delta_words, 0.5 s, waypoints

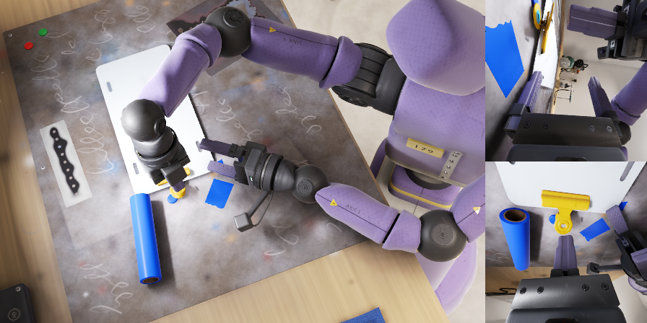R -179 1000 482, 13 98 -12, 81 -4 58, 0. L -121 1003 533, -93 7 36, -6 -100 3, 68. Camera 1053, -6 89 46, 100 7 0

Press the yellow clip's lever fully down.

R left 1 down 15 L down 1 tipaway 0 open 1
